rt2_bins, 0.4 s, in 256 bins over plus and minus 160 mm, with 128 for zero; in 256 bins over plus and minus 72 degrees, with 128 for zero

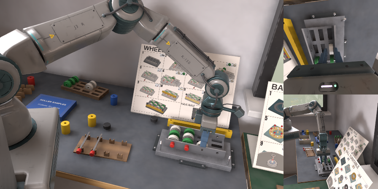R 133 -607 65, 0 0 -100, -90 43 0, 22. Base. Camera -526 -218 648, 85 -20 -50, -19 -98 7

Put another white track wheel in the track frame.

0 128 128 131 128 128 128 208 128 128 128
